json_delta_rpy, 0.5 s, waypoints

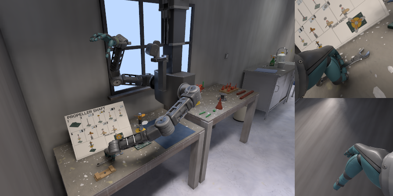R 566 4 785, 70 42 -57, 56 18 81, 96, tips 15 -12 123, 21 106 124, 4 106 125, -13 107 122. L 590 -22 -6, 0 -7 -100, -3 100 -7, 4, tips 18 -33 105, 18 -61 108, 6 -43 67, -10 -41 59. Base. Camera 920 897 851, -55 -75 -37, -80 60 -3

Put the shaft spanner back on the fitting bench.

{"right": {"position": {"x": 0.0, "y": -0.2, "z": 0.9}, "rotation": {"roll": -0.2, "pitch": 0.1, "yaw": 0.0}}, "left": {"position": {"x": -1.6, "y": 1.2, "z": 0.0}, "rotation": {"roll": 0.1, "pitch": 0.1, "yaw": -0.1}, "grip": 0.23, "thumb": {"thumb_x": -1.5, "thumb_y": 13.8, "thumb_z": 2.1}, "index": {"index_x": -0.6, "index_y": -8.9, "index_z": -1.2}, "middle": {"middle_x": 0.0, "middle_y": 0.0, "middle_z": 5.2}, "ring": {"ring_x": 0.0, "ring_y": 0.7, "ring_z": 6.0}}, "base": {"forward": -0.6, "left": 0.0, "turn_left": 0.0}}
